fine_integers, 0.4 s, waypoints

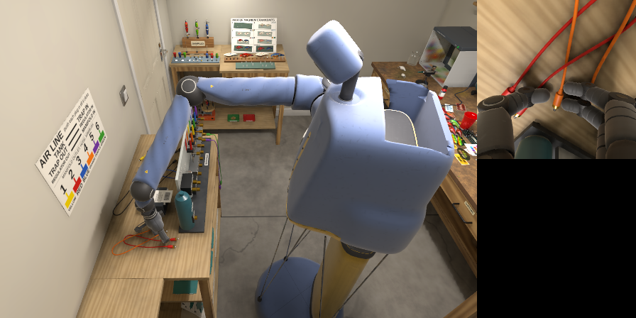R 711 214 853, -4 -8 -100, 82 -57 1, 19, tips 0 -22 158, 15 20 160, -15 19 159. Base. Camera 143 859 2076, 21 -70 -69, -96 -28 0
71080,21437,85333,27374,14366,-1143,1931,0,-2207,15837,1517,2035,15954,-1517,1913,15930,0,0,0

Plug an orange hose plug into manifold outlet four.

71450,21269,85229,27457,14423,-1170,2255,0,-2207,15937,1517,2145,16013,-1517,2407,16177,1,-1,-3
